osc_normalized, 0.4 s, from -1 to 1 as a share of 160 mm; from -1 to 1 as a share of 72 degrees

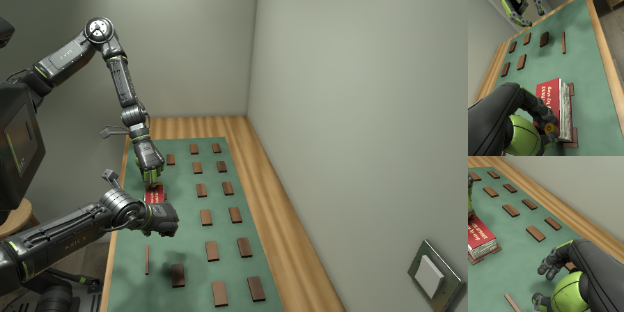R 440 -223 949, -15 31 -94, 90 43 0, 26, tips 15 26 124, 24 67 125, 6 68 125, -10 40 66, -21 39 59. L 410 43 899, 0 0 -100, -43 90 0, 8, tips 15 -34 124, 24 -56 126, 6 -57 125, -10 -42 56, -22 -42 51. Base. Camera 481 -882 1587, 19 82 -53, 98 -19 6

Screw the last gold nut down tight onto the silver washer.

[0.000, 0.003, 0.001, 0.000, 0.000, 0.000, 0.44, 0.000, 0.000, 0.000, 0.000, 0.000, 0.000, 0.000, 0.000, 0.000, 0.000, 0.000, 0.000, 0.000, 0.000, 0.000, 0.001, -0.003, 0.000, 0.000, 0.001, -0.111, 1.00, -0.002, 0.014, 0.006, 0.000, -0.008, 0.003, 0.000, 0.000, 0.000, 0.000, 0.000, 0.000, 0.000, 0.000, 0.000, 0.000, 0.000, 0.000]
